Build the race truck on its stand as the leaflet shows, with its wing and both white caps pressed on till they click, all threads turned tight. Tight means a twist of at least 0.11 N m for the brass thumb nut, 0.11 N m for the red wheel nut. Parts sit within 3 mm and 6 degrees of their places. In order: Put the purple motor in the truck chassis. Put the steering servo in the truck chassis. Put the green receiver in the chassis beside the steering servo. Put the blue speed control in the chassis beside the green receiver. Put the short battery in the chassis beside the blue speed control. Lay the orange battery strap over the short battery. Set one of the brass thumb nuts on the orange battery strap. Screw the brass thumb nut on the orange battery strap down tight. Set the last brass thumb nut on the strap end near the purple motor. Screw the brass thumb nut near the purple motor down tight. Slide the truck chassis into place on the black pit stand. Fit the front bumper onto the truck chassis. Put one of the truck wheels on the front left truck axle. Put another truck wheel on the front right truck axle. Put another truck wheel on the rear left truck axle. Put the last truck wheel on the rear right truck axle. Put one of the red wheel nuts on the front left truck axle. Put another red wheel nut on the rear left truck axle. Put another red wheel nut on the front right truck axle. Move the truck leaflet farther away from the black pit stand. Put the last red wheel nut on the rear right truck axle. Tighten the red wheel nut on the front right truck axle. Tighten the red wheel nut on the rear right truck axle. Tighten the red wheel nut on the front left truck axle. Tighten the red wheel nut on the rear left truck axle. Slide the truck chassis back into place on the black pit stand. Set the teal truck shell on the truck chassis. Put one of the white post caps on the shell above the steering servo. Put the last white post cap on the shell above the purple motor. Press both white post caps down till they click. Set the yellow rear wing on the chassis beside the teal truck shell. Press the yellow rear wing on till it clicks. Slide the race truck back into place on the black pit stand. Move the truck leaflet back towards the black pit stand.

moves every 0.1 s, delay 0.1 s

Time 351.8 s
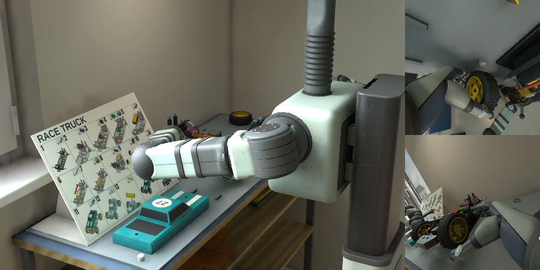C520 R551666727448517416415482549081t512484600i517596600m503595602r489596599e624632694 L518669670567493574471406518081t513508604i517412604m503414606r490416602e470629572

Lm501513501
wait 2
L503499504501500500500
L506499509
L508499513
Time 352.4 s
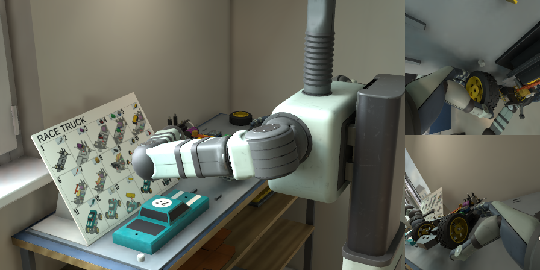C520 R551666727448517416415482549081t512484600i517596600m503595602r489596599e624632694 L519669671567493574471406517081t513508604i517411604m503414606r490416602e471629574

L507499513501500500500t500476502i500515503m501513500
L505499508
hold
hold
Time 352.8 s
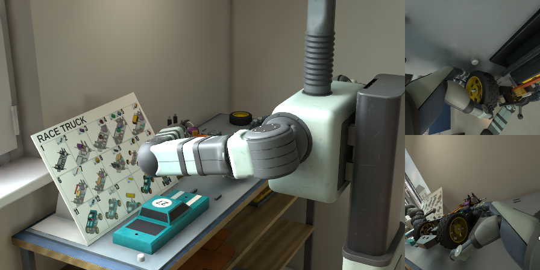C520 R551666727448517416415482549081t512484600i517596600m503595602r489596599e624632694 L521669675567492574471406517081t512508604i517412604m503414606r490416602e472629577

hold
Lt500482503i499511503m501510501
Lt500494501i500504501m500503500
Lt500501500i500501500m500499500
Li500500499r500499500
Lt500501500r500498500
Li500499499m500499500r500498500
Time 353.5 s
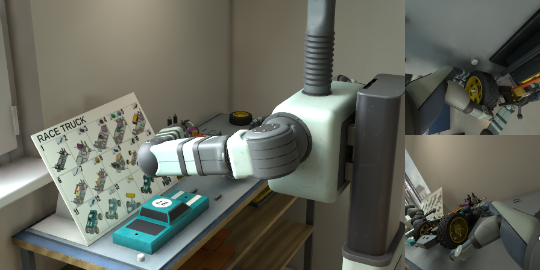C520 R551666727448517416415482549081t512484600i517596600m503595602r489596599e624632694 L521669675567492574471406516081t512510603i517410603m502412606r490415602e472629577

Lt501502499i500497498m500498499r500496500
Lt501506498i500492496m500493497r500491497
Lt501507497i500491496m501492496r500491497
Li500494497m501495497r500494497
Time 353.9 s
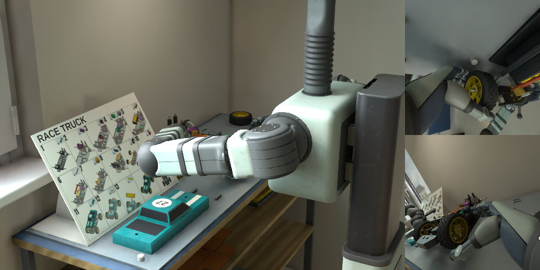C520 R551666727448517416415482549081t512484600i517596600m503595602r489596599e624632694 L521669675567492574471406516081t513516601i518403599m503405603r490406600e472629577

Li500499499m501499499
Lt500499499i500501501
Li500502502
Li500503502
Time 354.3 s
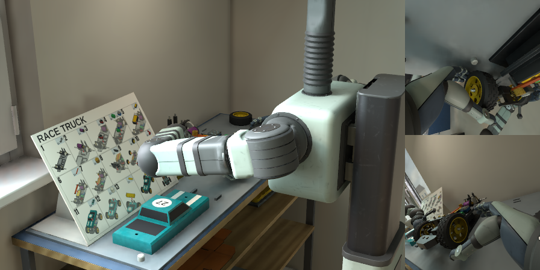C520 R551666727448517416415482549081t512484600i517596600m503595602r489596599e624632694 L521669675567492574471406516081t513516600i518401599m504404602r489404599e472629577

L500499498
L498499496i500502501
L495500493
L490500488
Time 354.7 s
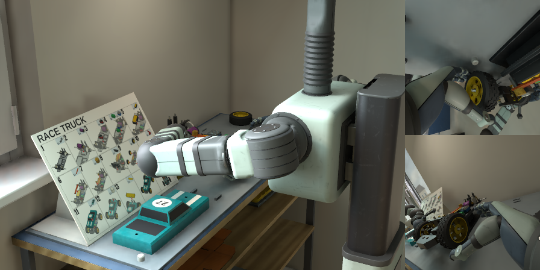C520 R551666727448517416415482549081t512484600i517596600m503595602r489596599e624632694 L520669674567492574471406516081t513516599i517405601m504404602r489404599e472629576

L486501483
L483501480
L483501480
L489501487
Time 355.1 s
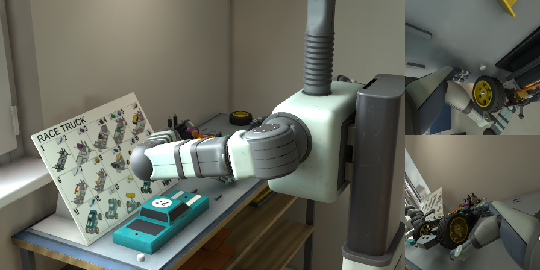C520 R551666727448517416415482549081t512484600i517596600m503595602r489596599e624632694 L514670667567492574471406516081t513516599i517405601m504404602r489404599e468629569

hold
hold
hold
R501498502504500499500t500498499i500501499m500502499r501502498 L501499499
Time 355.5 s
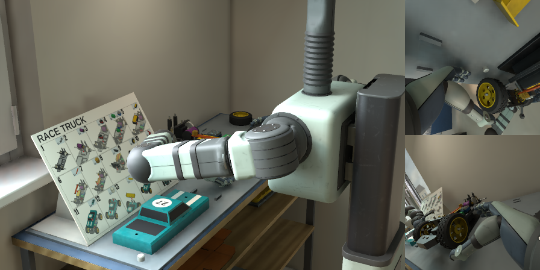C520 R551666727448517416415482549081t512484600i517596600m503595602r489596599e624632694 L513670666567492574471406516081t513516599i517405601m504404602r489404599e468629568

R501498505509499497500t500497498i500502498m500503498r501503498
R502497509515499495500r500503498
R503497511518499495500t500498499
R503497511519499495500i500501500
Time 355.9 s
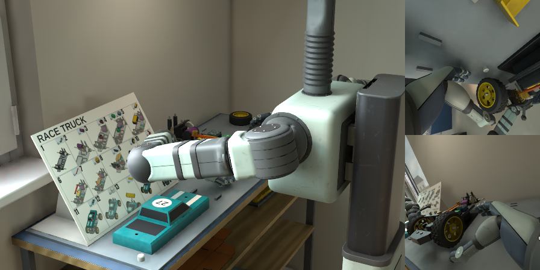C520 R552666731451535421413478544081t513481598i517597599m503598600r489599597e622626697 L513670666567492574471406516081t513516599i517405601m504404602r489404599e468629568

R503497510519499494500
R503497508519499494500
R502497507519499494500
R501497506519499494500
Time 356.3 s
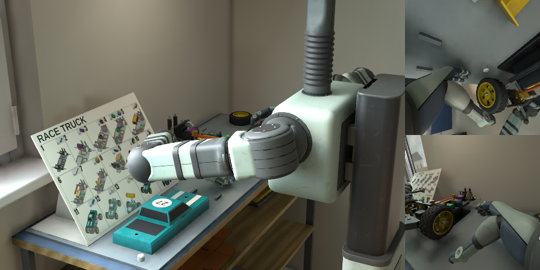C520 R553667736456559433411474537081t513481598i517598599m503598600r489599597e618617701 L513670666567492574471406516081t513516599i517405601m504404602r489404599e468629568

R501497504519499494500
R500497503519498495500
R500496502519497495500e475471506
R501496502519498495500e477467504
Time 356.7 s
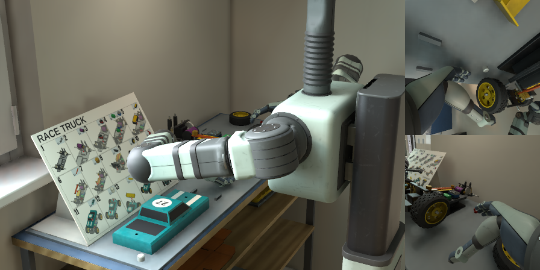C520 R553667740463578450408473527081t513481598i517598599m503598600r489599597e607606705 L513670666567492574471406516081t513516599i517405601m504404602r489404599e468629568

R502497502519499495500e482464500
R502499503519499495500
R502499504519499494500
R502499504519499494500
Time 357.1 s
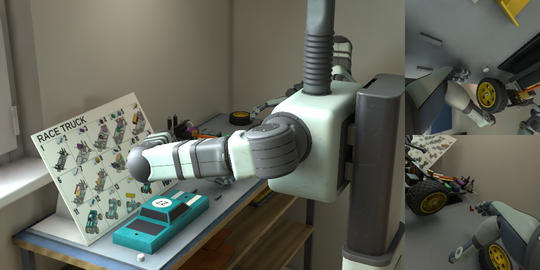C520 R553667742469591473405473518081t513481598i517598599m503598600r489599597e599592704 L513670666567492574471406516081t513516599i517405601m504404602r489404599e468629568

R502499504519499494500e478475494
R502500503519499494500
R501499503520499494500
R501499503519498494500
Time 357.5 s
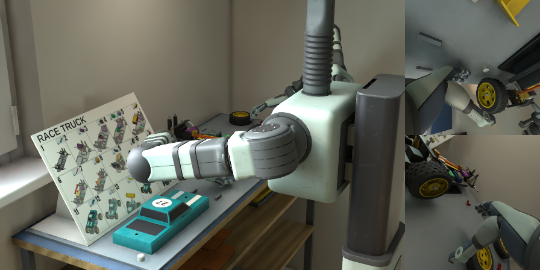C520 R554667745477597499403477510081t513481598i517598599m503598600r489599597e589582702 L513670666567492574471406516081t513516599i517405601m504404602r489404599e468629568

R501500503519498494500
R501501502519499494500
R501501502519499494500
R501500503519499494500
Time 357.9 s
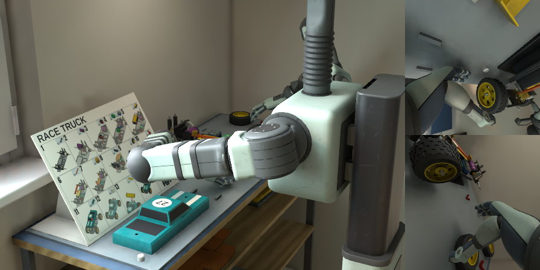C520 R554668748485595526401483503081t513481598i517598599m503598600r489599597e581577699 L513670666567492574471406516081t513516599i517405601m504404602r489404599e468629568

R501501505519499494500
R501502507519499495500
R502503508519498495500
R502504511519499494500
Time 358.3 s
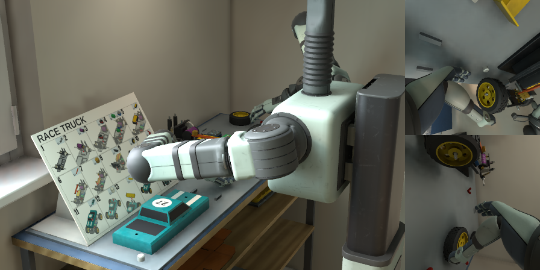C520 R555669752491586551400491498081t513481598i517598599m503598600r489599597e576576698 L513670666567492574471406516081t513516599i517405601m504404602r489404599e468629568

R502505513518499494500
R503505512516499495500
R503504510512499497500
R502502505507500498500
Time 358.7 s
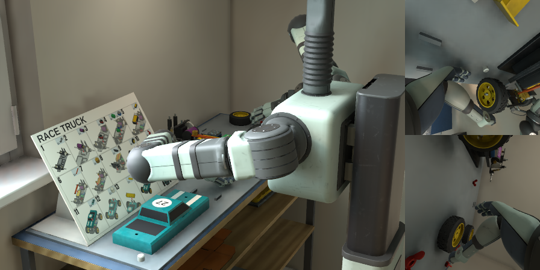C520 R556671757495574568400498495081t513481598i517598599m503598600r489599597e574578699 L513670666567492574471406516081t513516599i517405601m504404602r489404599e468629568

hold
hold
hold
R500507508
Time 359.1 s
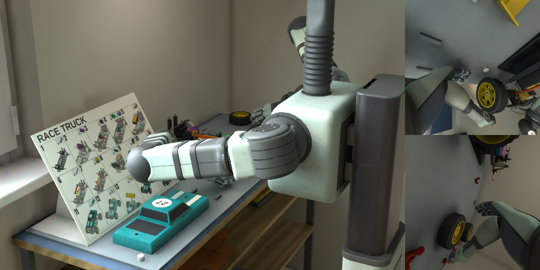C520 R556671758496571570400499495081t513481598i517598599m503598600r489599597e574579699 L513670666567492574471406516081t513516599i517405601m504404602r489404599e468629568

R500515517
R500518518500499501500
R500514514
R500512512
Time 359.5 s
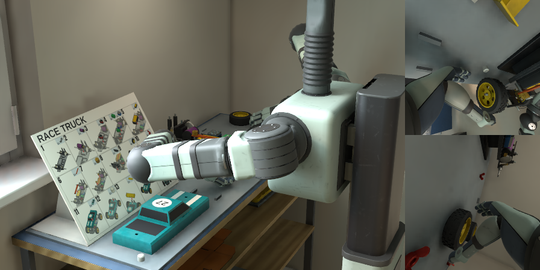C520 R555677765495571570400499495081t513481598i517598599m503598600r489599597e576585702 L513670666567492574471406517081t513516599i517405601m504404602r489404599e468629568

R500509510
R500505505
hold
hold
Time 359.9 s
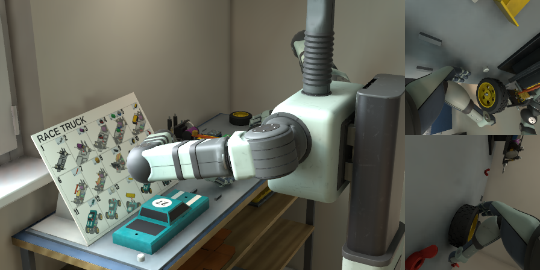C520 R555681769495571570400498495081t513481598i517598599m503598600r489599597e578591704 L513670666567492574471406516081t513516599i517405601m504404602r489404599e468629568

hold
Rt500504502i500497502m500497502r500496502
Rt500505503i500495503m500495503r500495503
Ri500495503m500495503r500495503
Ri500495503m500495503r500496503
Rt500504502i500495503m500495503r500495503
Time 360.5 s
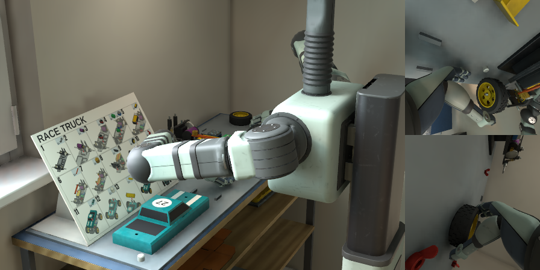C520 R555681769495571570400498494081t512485601i517593602m503593603r489594600e578591704 L513670666567492574471406516081t513516599i517405601m504404602r489404599e468629568

Rt500505503i500494503m500495502r500494502
Rt500505502i500499500m500494500r500494501
Rt500501500m500495500r500495500
Rm500495500r500495500
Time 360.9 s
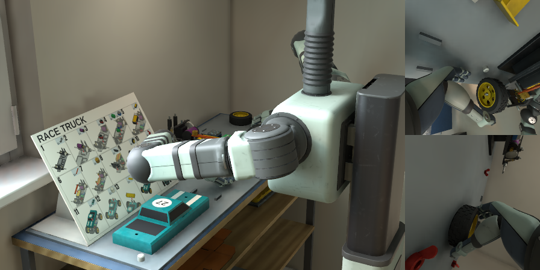C520 R555681769495571570400499494081t512487602i518591603m503587605r489587602e578591704 L513670666567492574471406516081t513516599i517405601m504404602r489404599e468629568

Rt500507502i500496501m500498500r500497500
Rt501519504i500490503m500496500
Rt501530505i500485504m500492501
R500497499t501530504i499485504m500490501
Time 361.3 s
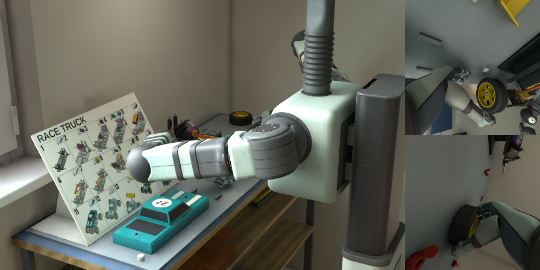C520 R555681768495571570400499494081t512491603i518589604m503587605r489584602e578590704 L513670666567492574471406516081t513516599i517405601m504404602r489404599e468629568

R500495499t501532503i499481504m500485500r500499500
R500489499t501531503i499479505r500496500
R500480499t501530503
R500473498
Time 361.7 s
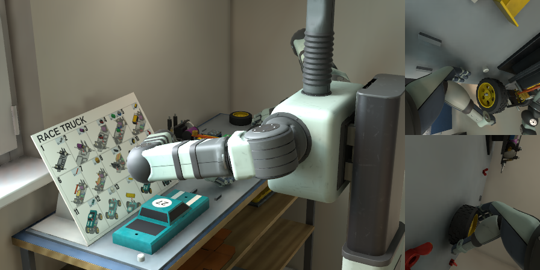C520 R555677769495571570400499494081t513490603i519590604m502585605r489581602e577587703 L513670666567492574471406516081t513516599i517405601m504404602r489404599e468629568

R500471498t501533503i498480504m502487500
R501478498
R501488499
hold
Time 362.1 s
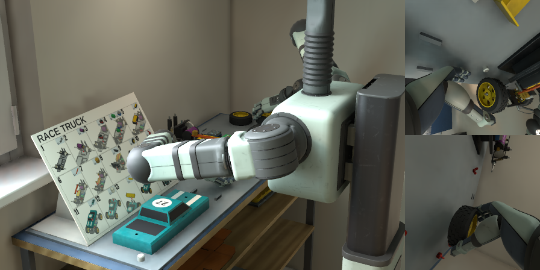C520 R555668768495571570400499494081t513489603i519589604m503584606r489580602e576581701 L513670666567492574471406516081t513516599i517405601m504404602r489404599e468629568

Rt500534504m502490500
hold
R502489497 L496495494500502502500
R505472495 L490487485501504505500
